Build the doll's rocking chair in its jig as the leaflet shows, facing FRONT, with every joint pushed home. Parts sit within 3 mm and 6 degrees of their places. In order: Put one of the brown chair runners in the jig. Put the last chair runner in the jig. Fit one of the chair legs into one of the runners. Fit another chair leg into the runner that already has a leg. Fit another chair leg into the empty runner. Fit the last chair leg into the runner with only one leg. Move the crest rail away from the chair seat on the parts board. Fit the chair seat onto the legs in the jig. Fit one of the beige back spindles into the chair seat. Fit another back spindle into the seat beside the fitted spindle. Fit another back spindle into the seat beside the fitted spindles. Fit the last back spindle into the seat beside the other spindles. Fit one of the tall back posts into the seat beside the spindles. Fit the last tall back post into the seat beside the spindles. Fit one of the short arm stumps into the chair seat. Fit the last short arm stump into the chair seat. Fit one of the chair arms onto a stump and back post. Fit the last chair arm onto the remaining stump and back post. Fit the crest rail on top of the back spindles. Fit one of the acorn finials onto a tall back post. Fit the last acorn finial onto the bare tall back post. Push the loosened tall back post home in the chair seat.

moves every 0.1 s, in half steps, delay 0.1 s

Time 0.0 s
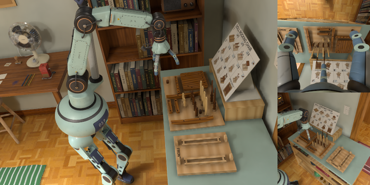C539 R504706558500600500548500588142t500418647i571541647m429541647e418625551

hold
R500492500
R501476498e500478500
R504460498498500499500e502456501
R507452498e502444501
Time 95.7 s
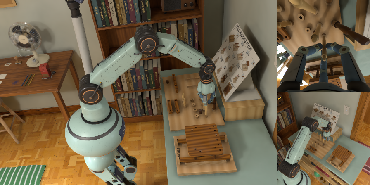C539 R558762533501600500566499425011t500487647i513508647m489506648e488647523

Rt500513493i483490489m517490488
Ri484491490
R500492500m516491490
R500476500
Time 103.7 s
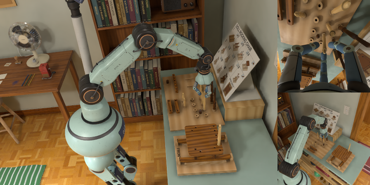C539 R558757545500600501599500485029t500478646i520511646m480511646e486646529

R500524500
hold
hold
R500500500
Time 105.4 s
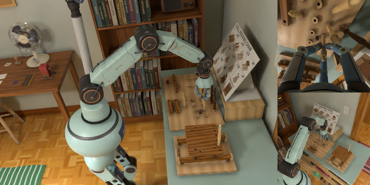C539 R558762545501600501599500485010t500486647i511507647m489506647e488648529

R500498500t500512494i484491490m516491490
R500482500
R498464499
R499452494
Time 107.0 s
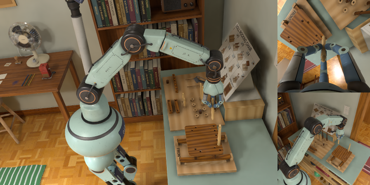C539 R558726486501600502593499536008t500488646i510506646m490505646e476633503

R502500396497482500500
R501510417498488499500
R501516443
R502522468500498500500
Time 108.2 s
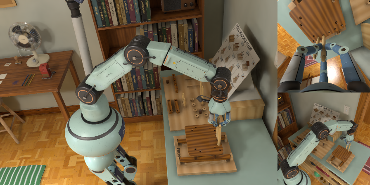C539 R558732463500600500588500548008t500488646i510506646m490505646e480640490

R500514500
R500514500
R500514500
R500514500
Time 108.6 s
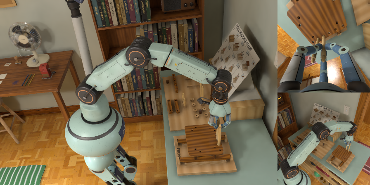C539 R558735463499600500588501548008t500488646i510506646m490505646e481642490

R500510500i485492491m514491491
R500504500
R500502500
hold
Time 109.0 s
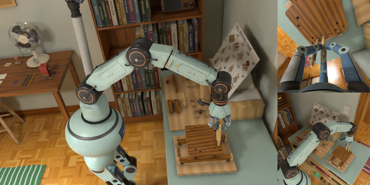C539 R558737463499600500588501548008t500488646i510506646m490505646e482643490

hold
Rt500506497i492496496m507495496
Rt500499500i499500500m501500500
Rt500498500i502501500m498501500
Rt500496500i504502500m497502500
Rt500492500i508504500m492505500
Rt500491500i508505500m491505500
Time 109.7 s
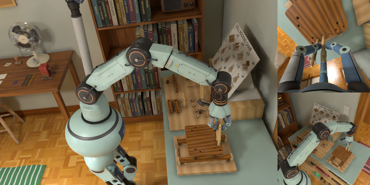C539 R558737463499600500588501548014t500484646i513507646m487507646e482643490

Rt500494500i506503500m494504500
hold
hold
Rt500500501
R500490500
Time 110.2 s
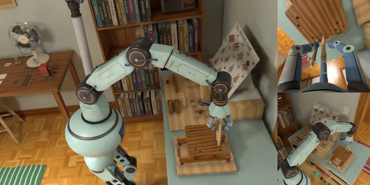C539 R558737463499600500588501548029t500477646i520511646m481511646e482643490

R500474500
R499456502
R498442503500502500500
R499442517500504500500
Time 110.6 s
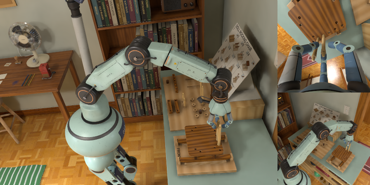C539 R558732463499600500588501548029t500477647i520511646m481511646e480641491

R500452543500506500500
R499470573502510501500
R499484603502516501500
R498498620500522500500
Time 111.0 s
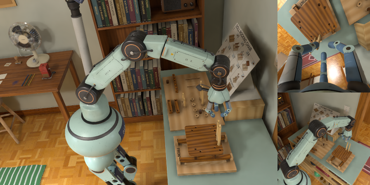C539 R558721472499600500590500543029t500477647i520511646m481511646e477636496

R498510627500526500500
R498520627500530500500
R499528626500532500500
R499532626503532500500
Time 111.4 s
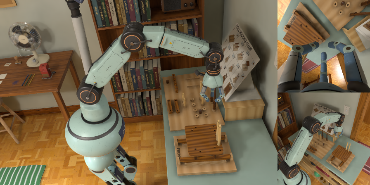C539 R558723500500600499597501524029t500477647i520511646m481511646e476632508

R500534624503532500500
R500538621501530498500
R500542624501528498500
R499542618503522500500
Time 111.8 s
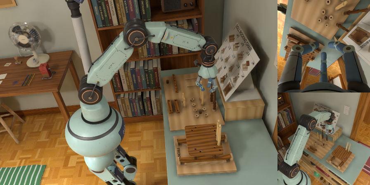C539 R558731528500600500600500500029t500477647i520511646m481511646e478634519

R497542612502518501500
R496540593500514500500
R497538569501508498500
R498534542
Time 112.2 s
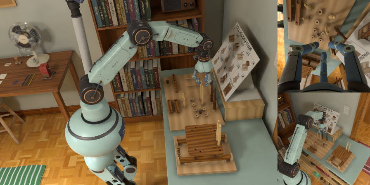C539 R558740552500600499599500486029t500477647i520511646m481511646e481640531

R500530520
R501522506
R500512500
hold
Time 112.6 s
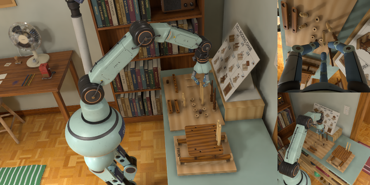C539 R558746558500600500599500485029t500477647i520511646m481511646e483644534

hold
hold
R501510498
R500520500
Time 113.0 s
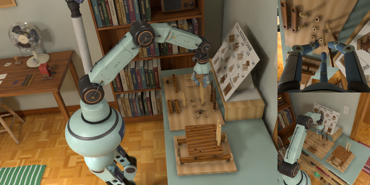C539 R558747558500600501599500485029t500477647i520511646m481511646e483644534

R498536499
R498546499
R500548500
R500544500
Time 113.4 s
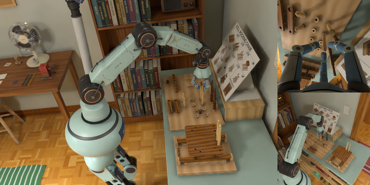C539 R557756558500600500599500485029t500477647i520511646m481511646e485647535

R502534501
R500522500
R500510500
hold
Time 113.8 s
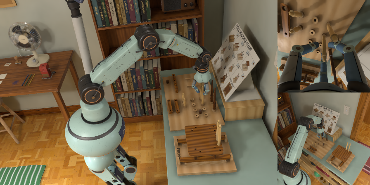C539 R558762558500600500599500485029t500477647i520511646m481511646e488651535

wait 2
Rt500506500i496498501m504498501
hold
Rt500506500i496498500m504498500
Rt500506500i495497500m505497500
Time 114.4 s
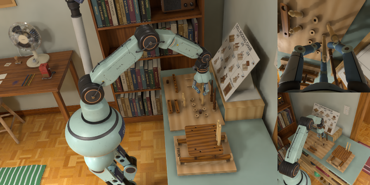C539 R557762558500600501599500485022t500482647i517510647m483510647e488651535

Rt500506500i495497500m505497500
Rt500506500i495498500m505497500
Rt500506500i495497500m505497500
Rt500502499i498499499m502499499
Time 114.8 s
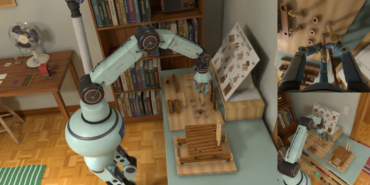C539 R557762558500600501599500485011t500488647i513507647m488507647e488651535

Rt500505497i492495496m508495496
Rt500510494i486492491m514492491
Rt500513493i483490489m518490489
hold
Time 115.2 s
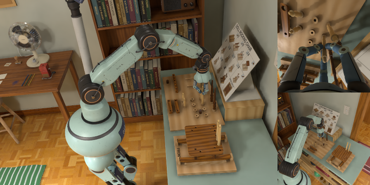C539 R557762558500600501599500485008t500489646i511506647m489506647e488651535

R500490500
R500476500
R500462497m516491490
R501450496
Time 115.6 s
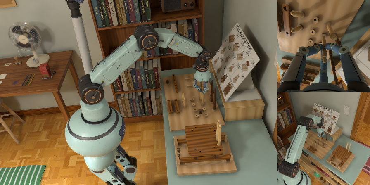C539 R557759558500600501599500485007t500490646i511506646m489506647e487650535

R500446480500498500500
R500442454500494500500
R499444426500488500500
R502448403500482500500
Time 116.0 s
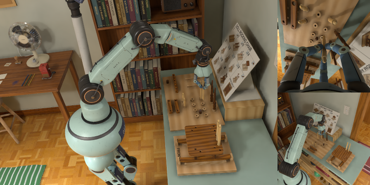C539 R558746550501600501599499488007t500490646i511506646m489506647e483643531

R503452391500476500500
R501454387500470500500
R501454387499468502500
R501456387499468502500
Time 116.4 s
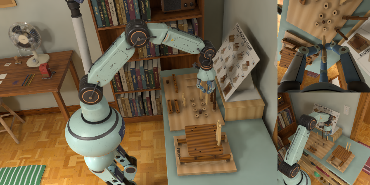C539 R558736526501600501600499508007t500490646i511506646m489506647e479635520

R503462386500468500500
R504466384498468499500
R501472384497470500500
R501480384499472502500
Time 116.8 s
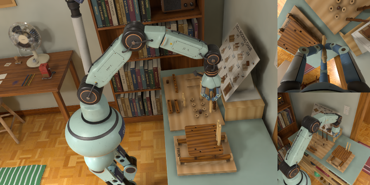C539 R558727501501600501595499532007t500490646i511506646m489506647e476633509

R501490387500478500500t500512493i483492490
R501500397500484500500
R502508418498488499500
R501516440
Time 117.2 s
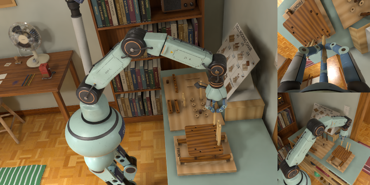C539 R558726477500600502589499546007t500490646i511506646m489506647e477635498

R500520464497498500500
R499522484
R500520497
hold
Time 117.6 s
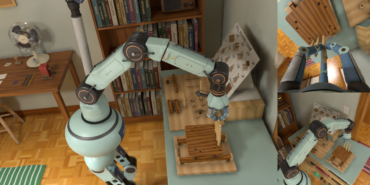C539 R558730470500600501588499548007t500490646i511506646m489506647e479638494

hold
hold
R502500501
R502502501
R500508500500500497500
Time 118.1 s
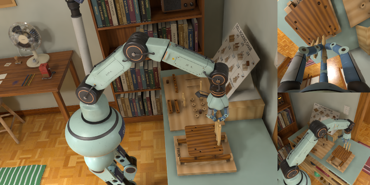C539 R558731470500600501588499548007t500490646i511506646m489506647e479638494

R498516499499500494500m516490489
R498516499
R500514500
R502514501
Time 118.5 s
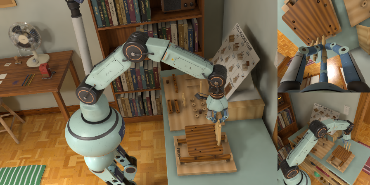C539 R558733470503600500588497548007t500490646i511506646m489506646e478638494

R502514501
R500514500
R500510500
R500506500
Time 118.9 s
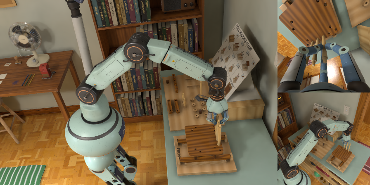C539 R558737470503600500588497548007t500490646i511506646m489506646e479639494

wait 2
Rt500506497i491496495m509495495
Rt500500501i499500500m501500500
Rt500498500i502501500m498501500
Rt500496500i504502500m497502500
Rt500490499i508505499m492505499
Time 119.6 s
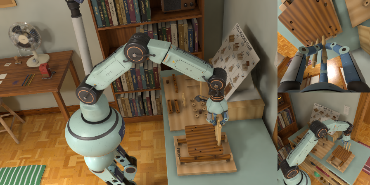C539 R558737470503600500588497548011t500488647i513507647m487507647e480639494

Rt500489500i508505500m492505500
Rt500492500i505503500m494503500
Rm498501500
hold
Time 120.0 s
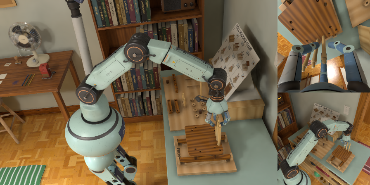C539 R558737470503600500588497548029t500478646i520511646m480512647e480639494

hold
R500490500
R500472500
R500454500
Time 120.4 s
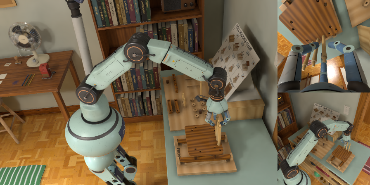C539 R558736470503600500588497548029t500477646i520511646m480511646e479639494

R500438503
R503434522500502500500
R508446549500504500500
R510464579502508501500
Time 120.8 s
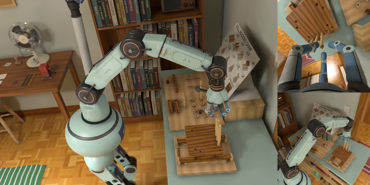C539 R559723474503600500588497547029t500477646i520511646m480511646e476635496

R511482610502512501500
R508498627500516503500
R504512632500520503500
R500522631502522501500
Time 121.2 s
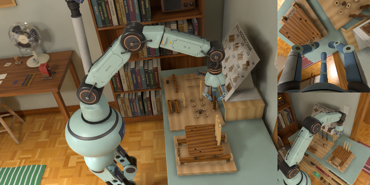C539 R561720499502600500593498537029t500477646i520511646m480511646e476632505

R495530630502524501500
R492532628502524501500
R491536629502524501500
R492538628502522501500
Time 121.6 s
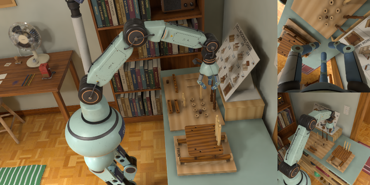C539 R560726528501600500598499520029t500477646i520511646m480511646e477633518

R492538628502520501500
R493540624502518501500
R493542616502514501500
R493544601502508501500
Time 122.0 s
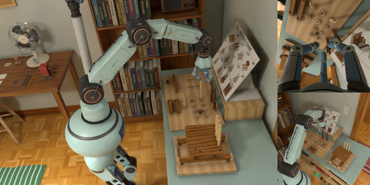C539 R558735556500600500600500505029t500477646i520511646m480511646e480639530

R495544575501504498500
R499540547501502498500
R500536520
R500524503
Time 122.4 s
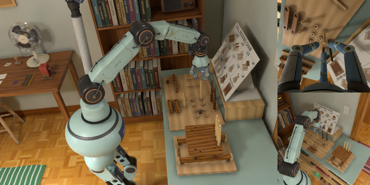C539 R557744570500600500600500502029t500477646i520511646m480511646e483646540

R500510500
R500502500
hold
hold
R500508500
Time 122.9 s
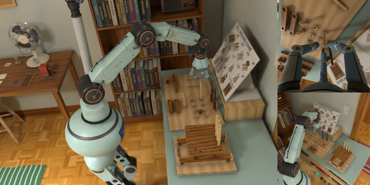C539 R557747570500600500600500502029t500477646i520511646m480511646e484647540

R500520500
R500536500
R500548500501500498500
R500550500
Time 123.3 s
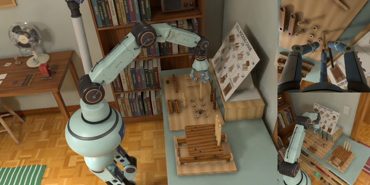C539 R557751570500600500600500502029t500477646i520511646m480511646e485649541

R501544498
R501532498
R500522500
hold
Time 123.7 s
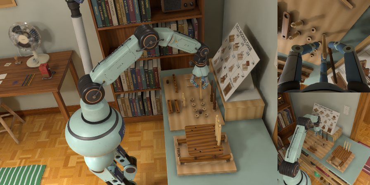C539 R557761570501600501600499502029t500477646i520511646m480511646e487653541

hold
R500500500
hold
Rt500504500i496498500m504498500
hold
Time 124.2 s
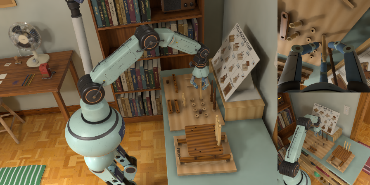C539 R557762570501600501600499502029t500477646i520511646m480511646e487654542

Ri496498500
Rt500504500i496498500m504498500
Rt500504500i496498500m504498500
Rt500504500i496497500m504498500
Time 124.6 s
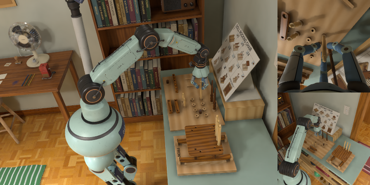C539 R557762570501600501600499502019t500482646i515509647m485509646e487654542

Rt500504500i496497500m504497500
Rt500504500i496497500m504497500
Rt500504500i496498500m504497500
Rt500502499i496498498m503498498
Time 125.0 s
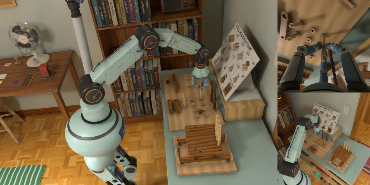C539 R557762570501600501600499502011t500486647i512507647m488507647e487654542

Rt500506496i490495494m509495494
Rt500511494i485491490m515491490
R500498500t500512494i484491490m516491490
R500484500i485491490
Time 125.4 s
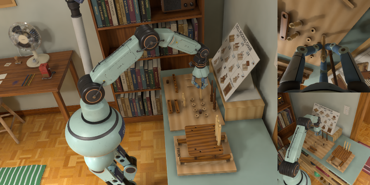C539 R557762570501600501600499502008t500487646i510506646m489506646e487654542

R500468500t500511494
R498456496
R500450487i486492491
R499452462
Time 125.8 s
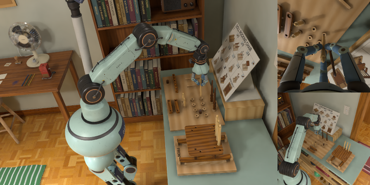C539 R557755570501600501600499502008t500487646i510506646m489506646e486650541

R500456432
R501458404500496500500
R503458386500490500500
R502460380499484502500
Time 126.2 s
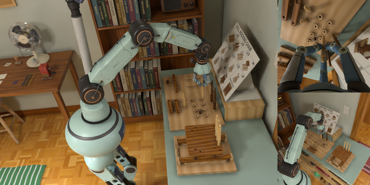C539 R557745553501600501600499504008t500488646i510506646m489506646e482642533

R501462377499478502500
R502464380499476502500
R503464381500474500500
R505466380500472500500
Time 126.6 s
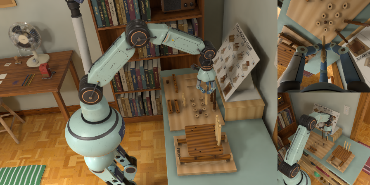C539 R558736526500600502598499521008t500488646i510506646m489506646e479636520

R503470378497472500500
R503470378497474500500
R503472381500478500500
R502480393500484500500
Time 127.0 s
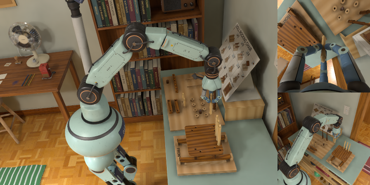C539 R558729499500600502592499540008t500488646i510506646m489506646e477633508

R502488406497488500500
R502498428497492500500
R500506452
R500516474
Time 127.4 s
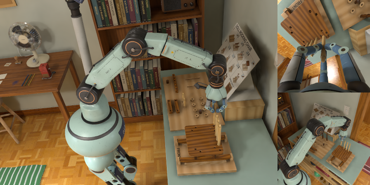C539 R558727480500600501588499548008t500488646i510506646m489506646e478635499

R502520491
R500516500
hold
hold
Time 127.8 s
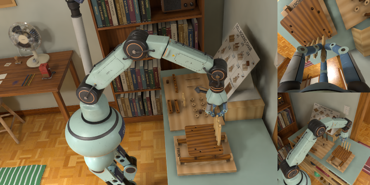C539 R558731478500600501588500548008t500488646i510506646m489506646e479637497

hold
R502508501
R503516502497500500500
R503518502
R502514501i487491491
